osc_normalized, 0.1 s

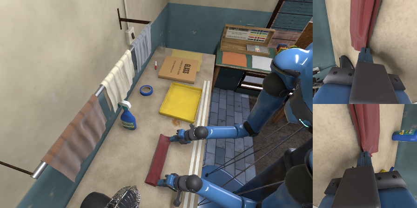R 500 -109 869, 72 -2 -69, 69 -3 72, 2. L 509 176 868, 72 -2 -69, -69 2 -72, 3. Base. Camera 449 448 1845, 18 -64 -75, -97 -26 -1

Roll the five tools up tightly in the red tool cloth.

[0.000, 0.000, 0.000, 0.000, 0.000, 0.000, 0.88, 0.000, 0.000, 0.000, 0.000, 0.000, 0.000, 0.89, 0.000, 0.000, 0.000]
